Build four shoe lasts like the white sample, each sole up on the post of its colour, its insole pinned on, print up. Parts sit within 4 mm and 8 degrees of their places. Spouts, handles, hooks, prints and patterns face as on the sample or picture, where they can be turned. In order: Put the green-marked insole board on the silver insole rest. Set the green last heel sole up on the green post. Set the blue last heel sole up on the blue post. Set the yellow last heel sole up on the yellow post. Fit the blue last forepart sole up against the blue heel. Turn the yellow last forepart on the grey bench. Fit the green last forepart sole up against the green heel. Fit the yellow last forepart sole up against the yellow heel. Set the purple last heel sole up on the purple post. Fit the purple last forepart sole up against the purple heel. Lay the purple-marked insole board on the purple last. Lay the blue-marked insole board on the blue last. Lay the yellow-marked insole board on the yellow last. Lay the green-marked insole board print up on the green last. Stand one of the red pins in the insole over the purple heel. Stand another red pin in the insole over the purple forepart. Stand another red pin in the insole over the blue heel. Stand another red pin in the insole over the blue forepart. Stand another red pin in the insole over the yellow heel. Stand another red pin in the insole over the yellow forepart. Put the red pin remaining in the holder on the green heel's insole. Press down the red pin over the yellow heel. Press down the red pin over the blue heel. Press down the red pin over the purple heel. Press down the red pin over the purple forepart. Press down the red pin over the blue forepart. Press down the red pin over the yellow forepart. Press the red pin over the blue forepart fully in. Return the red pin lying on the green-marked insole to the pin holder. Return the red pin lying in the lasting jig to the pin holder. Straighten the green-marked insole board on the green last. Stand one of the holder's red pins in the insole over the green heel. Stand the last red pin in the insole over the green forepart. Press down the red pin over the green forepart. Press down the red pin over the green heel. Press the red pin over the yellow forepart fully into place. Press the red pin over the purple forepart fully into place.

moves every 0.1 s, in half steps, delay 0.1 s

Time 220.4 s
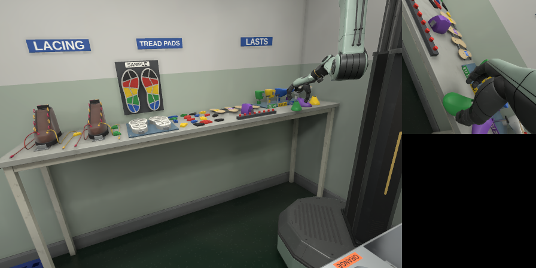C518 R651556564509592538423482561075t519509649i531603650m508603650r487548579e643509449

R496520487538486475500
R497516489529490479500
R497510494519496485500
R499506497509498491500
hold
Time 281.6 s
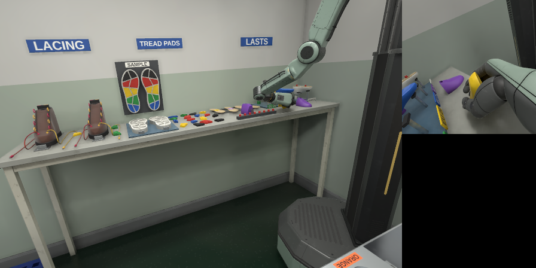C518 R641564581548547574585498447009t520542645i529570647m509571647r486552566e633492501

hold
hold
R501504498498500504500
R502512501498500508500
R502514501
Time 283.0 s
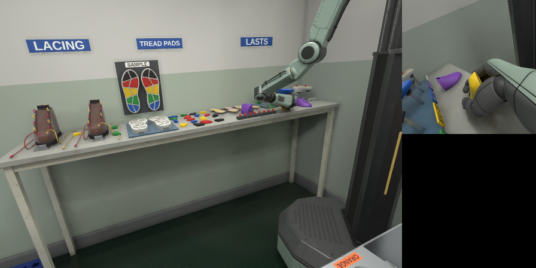C518 R642568581545550573585502447011t520541646i530570647m508572647r486552566e634492501

Rr500500501
Ri500501500m500501499r501500500
Rt499499499i500502500m500502499r501500500
Rt499494500i500507501m500507500r500499502
Rt499486502i500515502m500515502r500496505
Rt500483503i500521502m500516502r500497510
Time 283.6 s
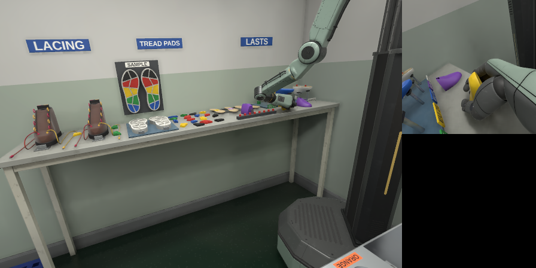C518 R642568581545551573585502447022t519536646i530577648m509578647r486551567e634492501

Rt500484502i500519501m500514502r500498510
Rt500487501i500513501m499511501r500500504
Rt500488501i500509501m499511501r500500504
Rt500489500i500508500m500511500
Rm500508500
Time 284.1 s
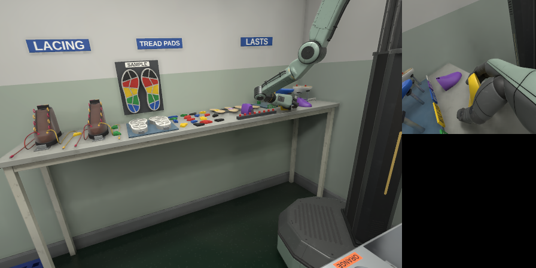C518 R642568581545550573585502447069t519513649i530602650m508600650r486549578e634492501

Rt500496500
hold
hold
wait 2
R494492490
R488482480
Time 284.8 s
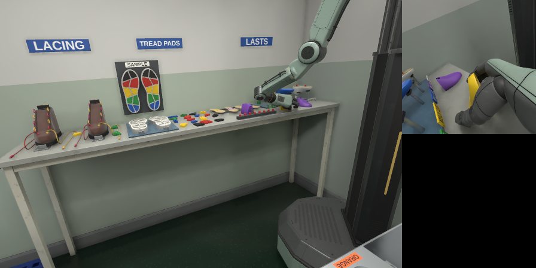C518 R642567581545550573585502447080t519507649i530606650m508606650r486549579e634492501

R482472470
R478466464502500501500i500499500
R482468470506506505500
R489474483510512512500
R495476493517522520500
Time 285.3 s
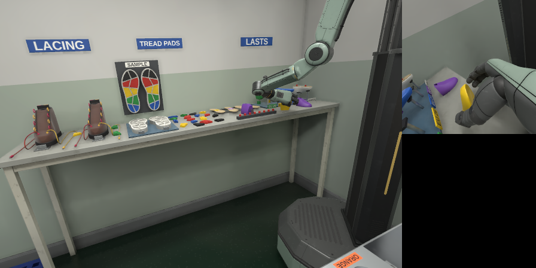C518 R637559573546550574583506444080t519507649i530605650m508606650r486549579e638494493

R499476497522532527500
R498474499526538532500m500499500
R496472498528538533500
R496472498527536534500
R499474497529536535500
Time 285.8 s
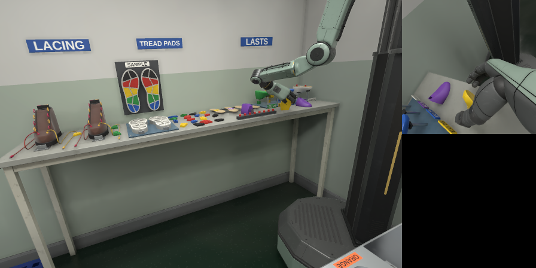C518 R636552572555548569556541428079t519507649i530605650m508605650r486549579e640495493

R501474498532536535500
R501474498530536534500
R498474499528536533500
R496474500527538530500
R498476499525542529500
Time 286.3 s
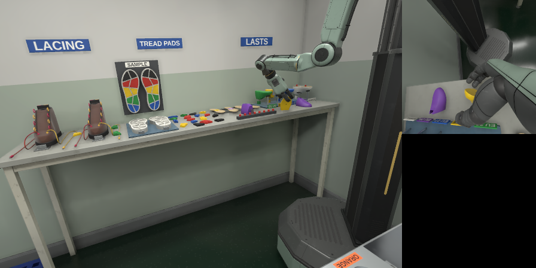C518 R636545571562548562511573432079t519507649i530605650m508605650r486549579e644496490

R498476499524544531500
R499476502523544530500
R499478502521544529500
R499482502517546527500
R499484502515548528500
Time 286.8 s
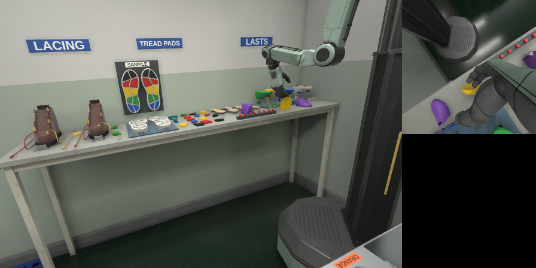C518 R636539570570556544463582456079t519507649i530605650m508605650r486549579e647496490

R500486504511550526500
R500488504509550525500
R501488503509552525500
R503488504507552526500
R503490504503552524500
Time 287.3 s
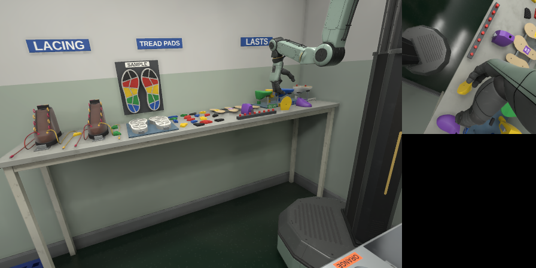C518 R636536570569571516430571491079t519507649i530605650m508605650r486549579e648496492

R503490504501552523500
R504490502499552524500
R505492503497552523500
R505492503495554522500
R505490503495554522500
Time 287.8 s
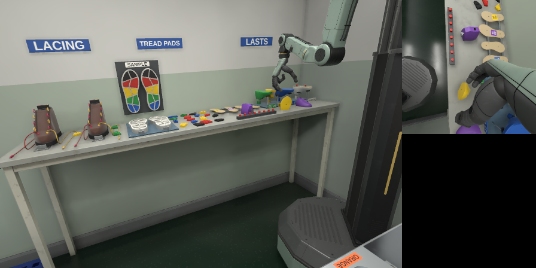C518 R636534569551585484421553530079t519507649i530605650m508605650r486549579e650496494

R505492503493552521500
R506494501489552521500
R508494502487552520500
R508494502485552519500
R506494501484552521500
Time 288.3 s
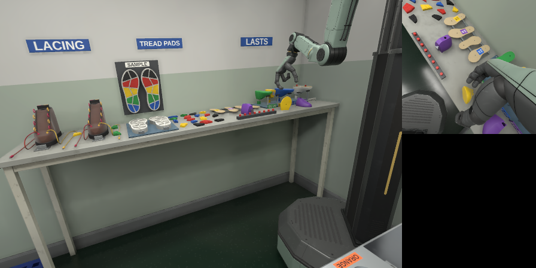C518 R636532569521589460433543560079t519507649i530605650m508605650r486549579e653495496

R507494499483552520500
R510496498481550519500
R507496499478550520500
R507496499476550519500
R508498497476548519500
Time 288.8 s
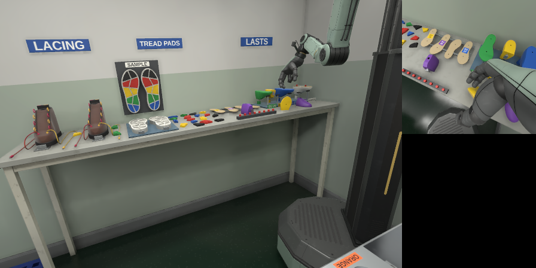C518 R636530568475579443463546580079t519507649i530605650m508605650r486549579e656495495

R509498496474548520500
R507498495472548519500
R507498495472546519500
R505500494472544519500
R505500496469544520500
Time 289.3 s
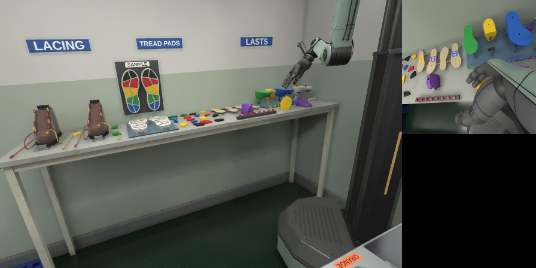C518 R637528567436555446489562577079t519507649i530605650m508605650r486549579e658496492

R505500496467544519500
R505502494465542520500
R505504491463540519500
R502506492463538519500
R502506492462538521500
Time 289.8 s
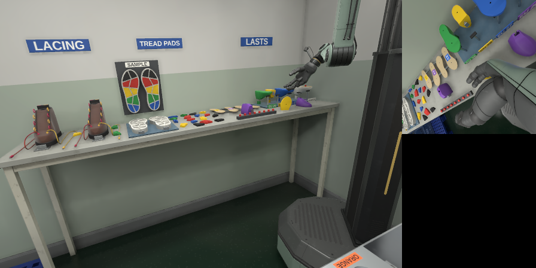C518 R637528566412528463502582557079t519507649i530605650m508605650r486549579e658496487

R502508492460538520500
R503508490460538520500
R501508489462538521500
R499512488462536521500
R498514490462538521500
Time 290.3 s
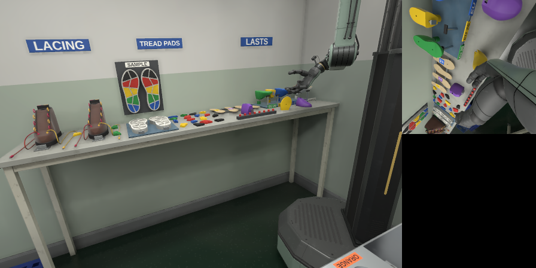C518 R637529565400498497497598519079t519507649i530605650m508605650r486549579e656497481

R498514490465542520500
R498516487467542521500
R496520487467542524500
R495524488467542524500
R495528488467540524500
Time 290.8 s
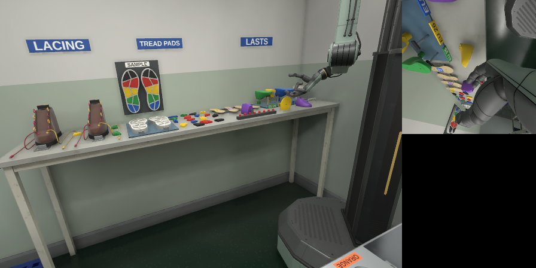C518 R636533564409483539478597490079t519507649i530605650m508605650r486549579e649497470

R496530491466540525500
R494530490466540527500
R494530490467538528500
R494528490468536531500
R493528492467536533500
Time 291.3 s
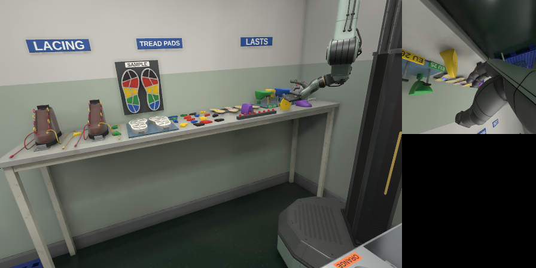C518 R636541563436481574447581476079t519507649i530605650m508605650r486549579e642495459

R493528492467536533500
R493526492469536533500
R493526492471534534500
R492526494470532536500
R494526495471532539500
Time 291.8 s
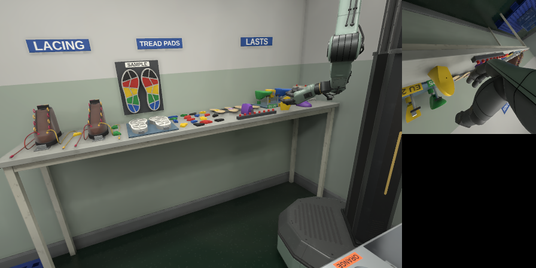C518 R635549562470491595417551478079t519507649i530605650m508605650r486549579e637492451

R494524495472532540500
R494524495472532540500
R493524496474530541500
R495524497476528542500
R495522497478526538500
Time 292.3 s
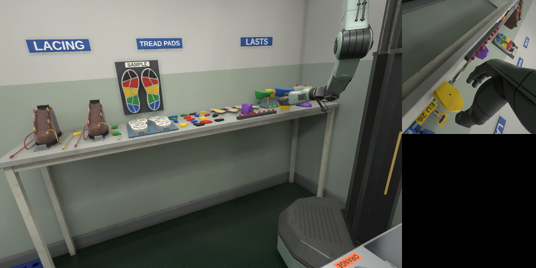C518 R635557561500512599401511498079t519507649i530605650m508605650r486549579e639490443

R496518498482522534500
R498512499489516526500
R498508499493510514500
R498504499497504505500
hold
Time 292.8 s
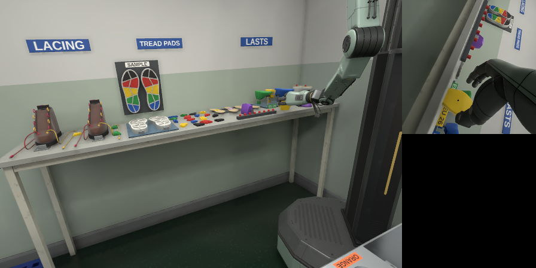C518 R635561561511526596402487515079t519507649i530605650m508605650r486549579e645489440

hold
R502504514
R504512527
R504516536500498500500
R504518540501498503500
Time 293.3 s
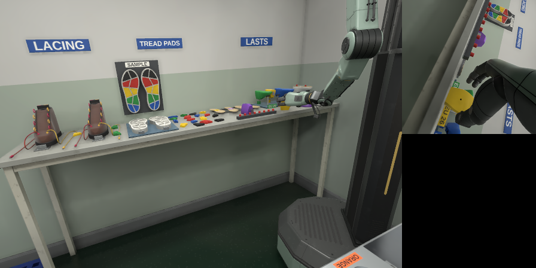C518 R635563564511525596402487514079t519507649i530605650m508605650r486549579e646490443

R504518536
R503514529500498500500
R501506516
R500502504
hold
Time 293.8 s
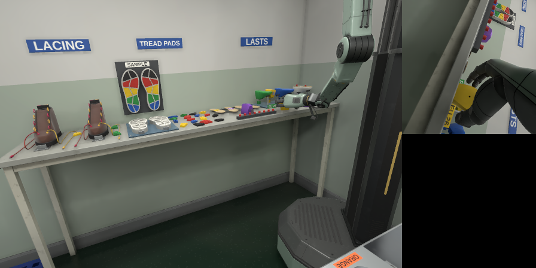C518 R636566572509525596402486513079t519507649i530605650m508605650r486549579e649494452

hold
Rt500501500i500497500m500498500
Rt500504500i500494500m500495500
Ri500494500m500495500
Rt500504500i500494500m500495500
Rt500504500i500495500m500495500
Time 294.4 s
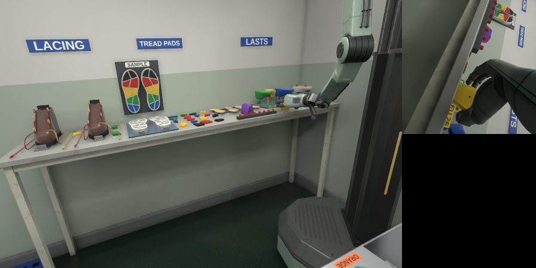C518 R636566572509525596402486513070t519510649i530599650m508600650r486549579e649494452

Rt500504500i500495500m500495500
Rt500504500i500495500m500495500
Rt500504500i500495500m500495500
Rt501506499i500498500m500497499
Rt502521498i499492499m500492498r500500497
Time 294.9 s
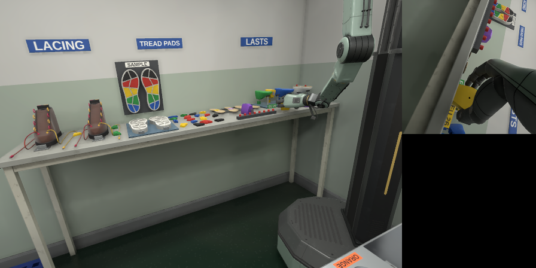C518 R636566572509525596402486513062t519513649i530593650m508594650r486549579e649494452

Rt503535494i499485498m500485496
Rt503538492i499482497m500483495r500500496
R500498500t503539491i498479497m499480495r500500497
R500486500t502539491i498479496m499479495r500500497
R499472502r500500497
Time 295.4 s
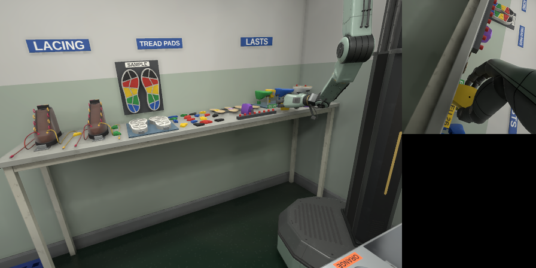C518 R636566572509525596402486513058t520516649i531593650m508594650r486549575e649494452

R500468504503496495500r500501497
R502470505506488485500
R504474513511478474500t503540490m500481494r500501497
R505478521515470467500
R508478524517464464500r500501497
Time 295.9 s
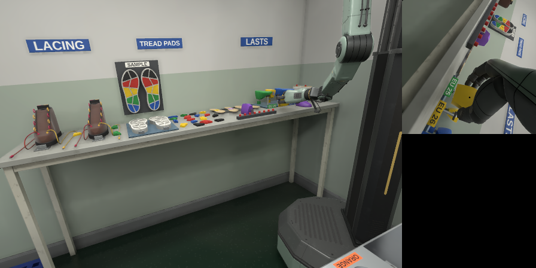C518 R636559573503520598400497503057t519516649i531592650m508593650r486550571e646493451

R509478525519462460500
R508476527520462458500
R507476526519464460500
R508474529519462460500
R508472529519462460500
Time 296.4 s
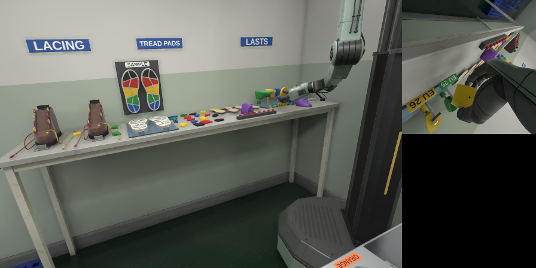C518 R637551580470507595413540470057t519516649i531592650m508593650r486551568e647496462

R507472531519462460500
R505472530519462460500
R505470530519462460500
R505470530519462460500
R507470531519462460500
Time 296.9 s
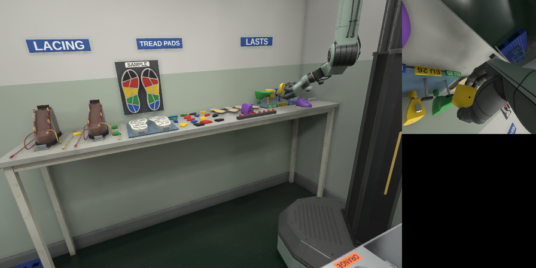C518 R637544588440509579451574454057t519516649i531592650m508593650r486551568e653497475

R506468532519462460500
R504466531517464459500
R502468530517464459500
R501472532517464459500
R501474532516464456500
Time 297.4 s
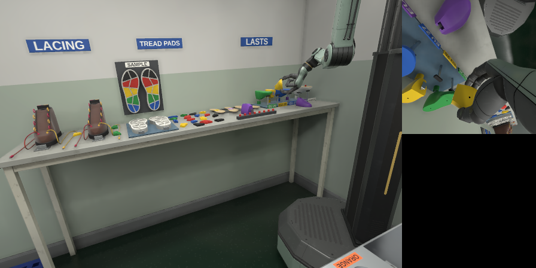C518 R638536595421525556500591459057t519516649i531592650m508593650r486551568e657496488

R501478532514464456500
R501482532514466456500
R499486533514466456500
R497488532512466455500
R498492530512468452500
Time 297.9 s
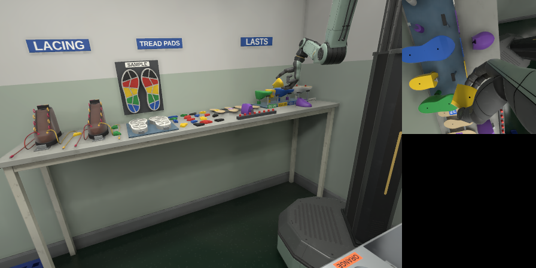C518 R638532602422551536546586478057t519516649i531592650m508593650r486551568e657494501

R497494532512470452500
R494492533512472452500
R494494533513474450500
R494494533512478447500
R493494530510480447500
